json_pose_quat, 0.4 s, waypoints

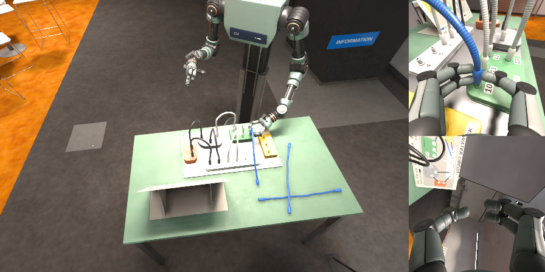R 533 -162 421, 90 44 -1, -17 36 92, 23, tips 0 -20 129, 12 19 131, -12 20 131. L 435 200 83, 75 -54 -38, -60 -80 -5, 10, tips 0 15 130, 12 -12 131, -12 -12 132. Base. Camera 1335 420 1188, -53 -33 -78, -49 87 -4
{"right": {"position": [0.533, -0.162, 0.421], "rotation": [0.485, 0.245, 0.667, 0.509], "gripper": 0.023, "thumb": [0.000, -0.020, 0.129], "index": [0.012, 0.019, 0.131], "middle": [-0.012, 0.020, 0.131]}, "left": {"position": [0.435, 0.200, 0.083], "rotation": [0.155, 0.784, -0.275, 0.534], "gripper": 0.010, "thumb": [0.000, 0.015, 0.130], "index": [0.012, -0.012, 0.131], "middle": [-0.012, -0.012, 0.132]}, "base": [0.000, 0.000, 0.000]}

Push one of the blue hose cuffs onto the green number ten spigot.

{"right": {"position": [0.532, -0.162, 0.421]}, "left": {"position": [0.434, 0.200, 0.067], "rotation": [0.155, 0.785, -0.276, 0.533], "gripper": 0.000, "thumb": [0.000, 0.000, 0.120], "index": [0.012, -0.001, 0.125], "middle": [-0.012, 0.002, 0.124]}}
